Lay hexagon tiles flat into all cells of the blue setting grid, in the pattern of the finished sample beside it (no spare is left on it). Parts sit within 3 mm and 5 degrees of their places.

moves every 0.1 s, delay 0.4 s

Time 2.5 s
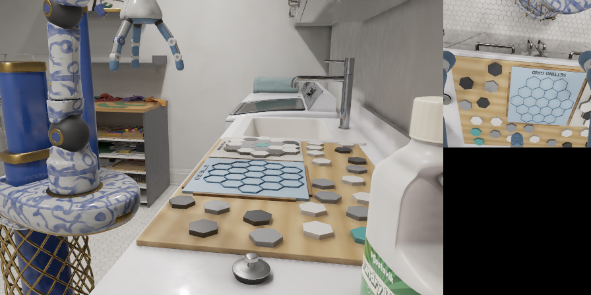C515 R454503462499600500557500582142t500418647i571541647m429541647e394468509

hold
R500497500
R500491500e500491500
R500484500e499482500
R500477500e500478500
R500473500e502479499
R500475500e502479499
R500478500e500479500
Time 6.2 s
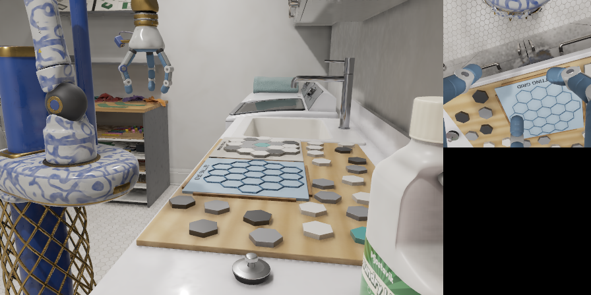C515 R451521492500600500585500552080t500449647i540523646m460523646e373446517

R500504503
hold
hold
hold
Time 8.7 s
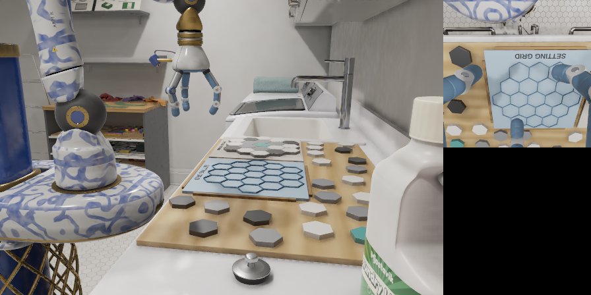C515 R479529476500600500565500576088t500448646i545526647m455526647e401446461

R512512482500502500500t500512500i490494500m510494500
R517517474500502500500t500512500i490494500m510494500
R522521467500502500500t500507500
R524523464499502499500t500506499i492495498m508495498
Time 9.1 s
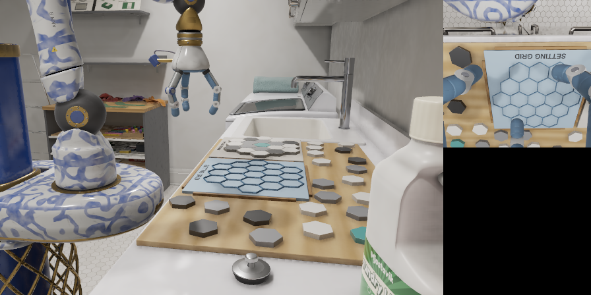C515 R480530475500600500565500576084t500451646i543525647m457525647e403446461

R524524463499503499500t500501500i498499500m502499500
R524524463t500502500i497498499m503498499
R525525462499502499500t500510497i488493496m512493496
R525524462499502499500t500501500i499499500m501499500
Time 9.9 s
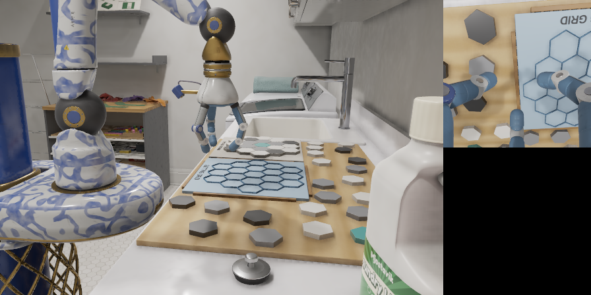C515 R497549447499600501570500572042t500470645i525514644m475514644e430446462

R522521466500502499500
R519517471500502499500
R514513479499502499500
R509510487
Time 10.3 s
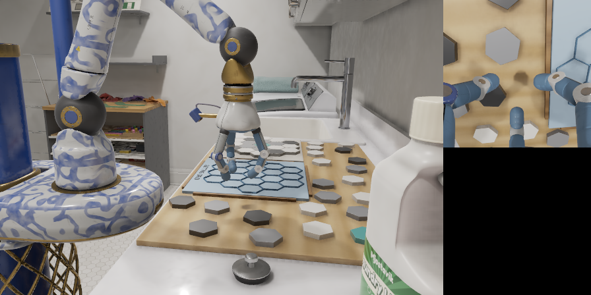C515 R507559431500600500572500569048t500467646i528516646m472516646e448451458

R504505494
R501502498500501500500
hold
hold
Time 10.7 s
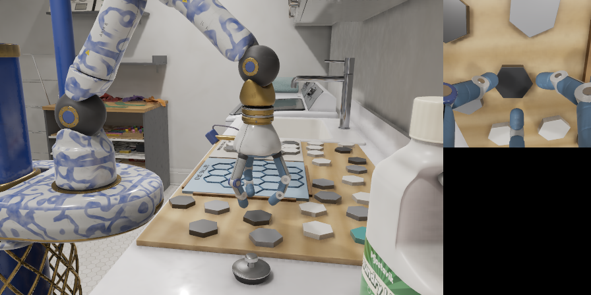C515 R514566420500600500574500567050t500467647i529516646m471516646e458457453

R499503502
R498508502
R499511502
R500511500t500503500i498499500m502499500
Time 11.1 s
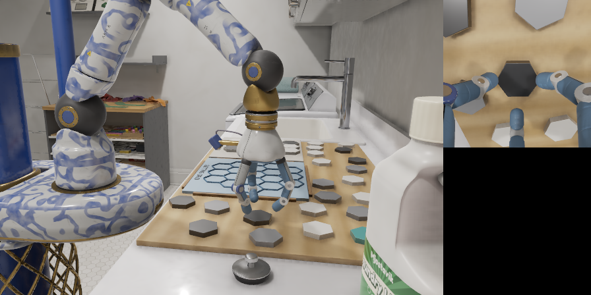C515 R515567419500600500575500566050t500467647i529516646m471516646e458457453

R500508500t500505500i496498500m504498500
R500504500t500505500
Rt500499500i496498500m504498500
Rt500505498i495497498m505497498
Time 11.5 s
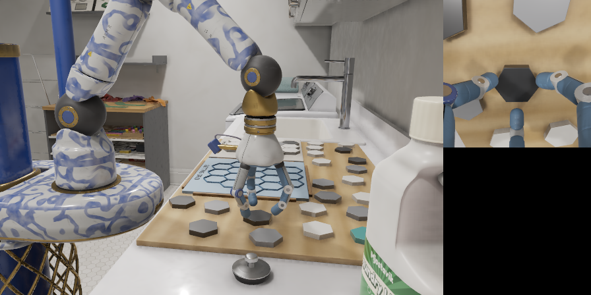C515 R515571419500600500575500567050t500467647i529516646m471516646e460458453

Rt500506498i494496498m506496498
R500500500
hold
hold
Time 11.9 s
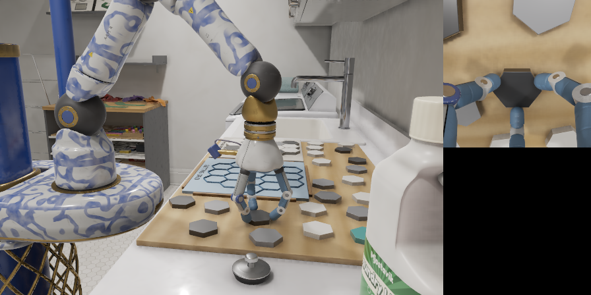C515 R515572419500600500575500567043t500470646i526515646m474515646e460458452

hold
R500500500
R500500500t500505499i495497499m505497499
R500500500t500505499i494497498m506497498
Rt500505499i493496498m507497498
Ri492496497m508496497
Rt500505498i491495496m509495496
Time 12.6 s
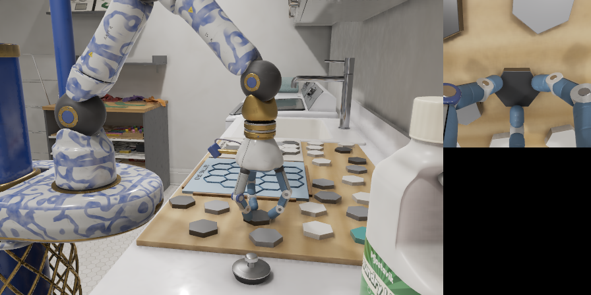C515 R515572419500600500575500567037t500475645i524513646m476513646e460458452

Rt500506498i490494496m510495496
Rt500507497i489494495m511494495
Rt500508497i488493495m512493495
Ri487493494m514493494
Rt500510497i486492494m515492494
R500500500t500511496i484491493m516492493
R500499500m517491492
Rt500512495i482490492m518490492
R500497500t500513494i481490491m519490491
R500495500t500514494i480489490m520489490
R500493501
R502489505500501500500t500516493i478488489m522488489
R505484512500503500500i477487488m523487488
R509486524500505500500t500517492i476487487m524487487
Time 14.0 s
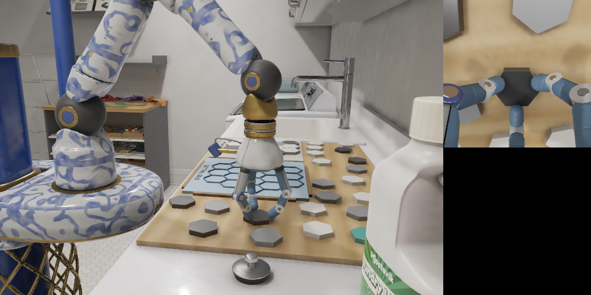C515 R515571419500600500575500567037t500475645i524513646m476513646e459458453

R512492534500506500500t500518491i475486486m525486486
R516496542500506500500
R519498548500506500500
R519499549500506500500
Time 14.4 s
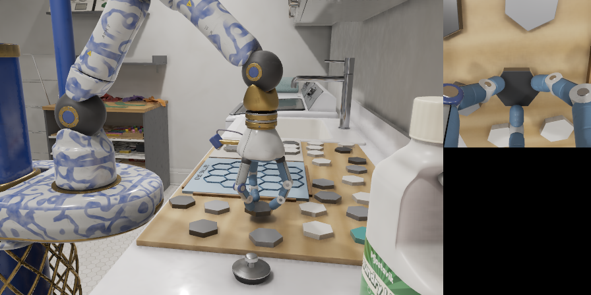C515 R516566423500600500577500564037t500475645i523513646m476513646e457456456

R519500549501506500500
R519500549501506500500
R519500549501506500500e509508523
R518500549500506500500e510509523
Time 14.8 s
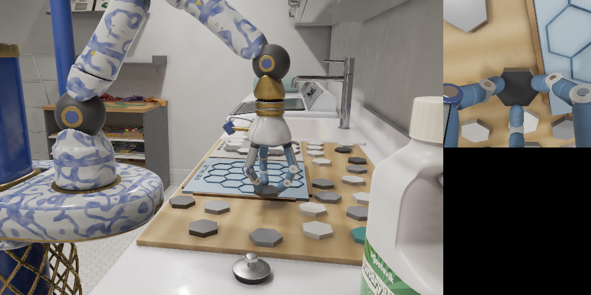C515 R524564442500600499582500557037t500475645i523513646m476513646e459457463

R518500549500506499500e510509521
R518500548501506499500
R518500548501506500500
R517499545500506500500
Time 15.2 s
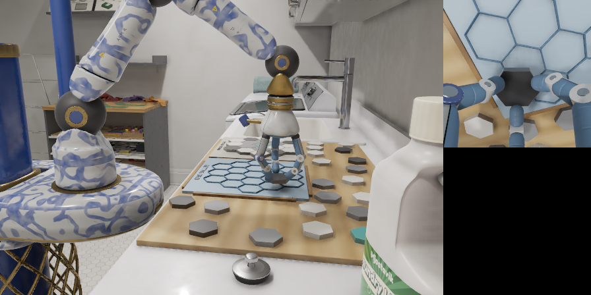C515 R532564463500600500587501549037t500475645i523513646m476513646e463460472

R515500539500506499500
R511502528501505499500
R506504516501504500500
R503503507
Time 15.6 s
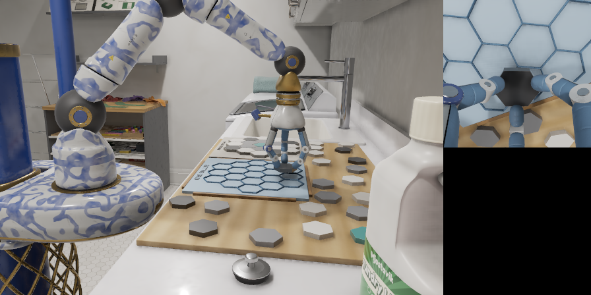C515 R540564483499600499591501540037t500475645i523513646m476513646e469465481

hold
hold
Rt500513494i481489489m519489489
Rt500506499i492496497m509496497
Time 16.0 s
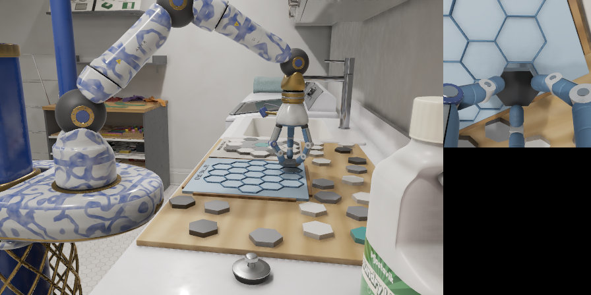C515 R545566494500600500594501534037t500475645i523513646m476513646e471469485

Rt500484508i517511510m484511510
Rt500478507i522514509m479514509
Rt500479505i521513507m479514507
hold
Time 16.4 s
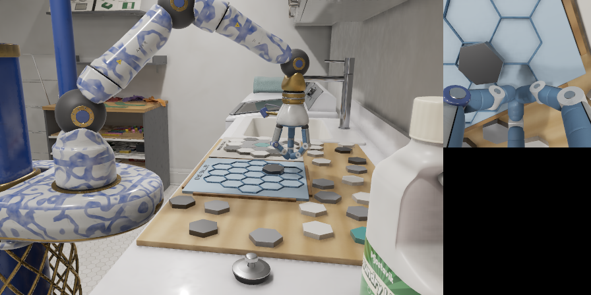C515 R545566494500600500594500534000t500490639i506502637m494502637e471469485

Rm494503501
Rt500499500
hold
Rt500499500
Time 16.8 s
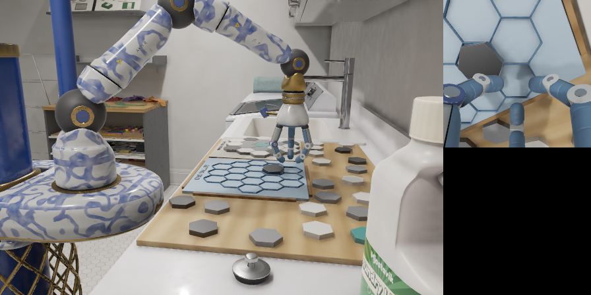C515 R545566494500600500594500534043t500470646i525514646m475515646e471469485

hold
hold
R487494495503494498500
R474489490506488496500
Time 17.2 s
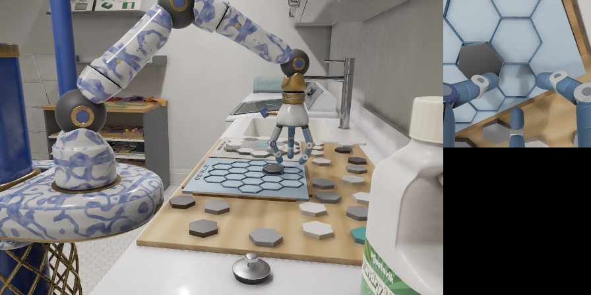C515 R545566494500600500594500534049t500467646i528516646m472516647e471469485

R468492487506486496500
R471499489505488497500
R484501493503493499500
R494500497
hold
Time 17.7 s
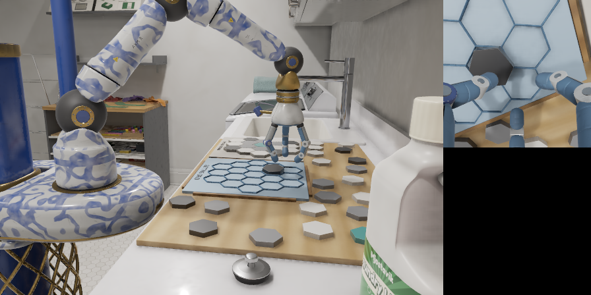C515 R538563492504600506590494544050t500467646i528516646m471516647e463461479

hold
R501504500500501501500
R502508500501502502500
R502509500
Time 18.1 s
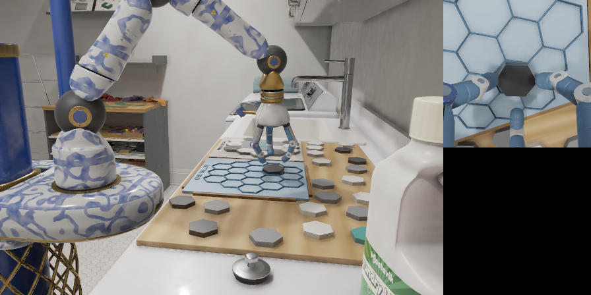C515 R532563489505599510585491552050t500467646i528516646m471516647e459458476

R502509499500501501500
R501509500
R501509500t500502500i498499500m503499500
R500507500t500505500i496498500m505498500
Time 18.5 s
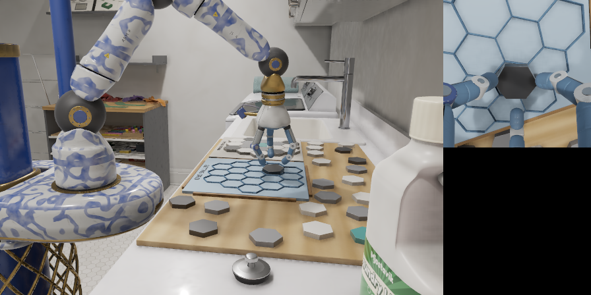C515 R532565489503599510586492550050t500467646i528516646m471516647e462459477

R500504500
Rt500501500i499500500m501499500
Rt500505498i493496498m507495497
hold
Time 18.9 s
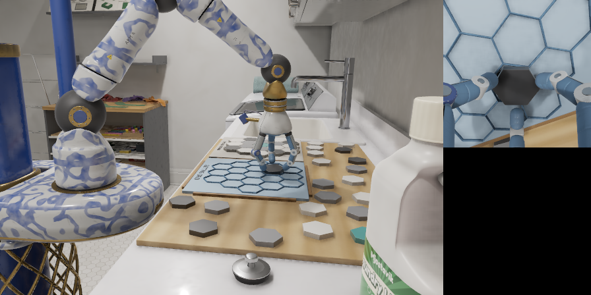C515 R533569489503599510586493550048t500468646i527516646m473516647e464461477

R500500500t500506498i492495497m508495497
Ri493496498
hold
hold
Rt500503500i494497498m506497498
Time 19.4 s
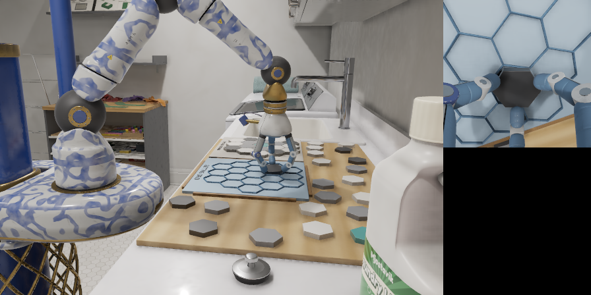C515 R533570489503599510586493550043t500470646i525515646m475514646e464461477

Ri493496498m507496498
Rt500505499i492495497m508496497
Ri491495496m510495496
Rt500506498i489494496m511494496
R499501500t500507497i488493495m512494495
R499500500t500508497i487493495m513493495
R499499500t500509497i486492494m514492494
R499496500
R502494500500501500500t500511496i484491493m516491493
R512490505497506501500t500512495i483491492m517491492
R522488510494510502500t500513495i482490492m518490492
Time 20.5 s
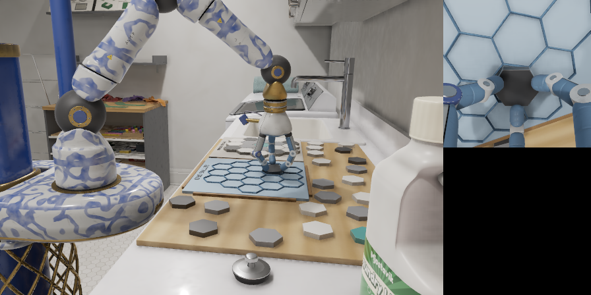C515 R533569489503599510586493550037t500474645i524513646m477513646e463461477

R528494513493512502500i481490491m519490491
R526501512494510502500t500515494i480489490m520489490
R516502506497506501500i479489489m521489489
Rt500516493i478488488m522488488
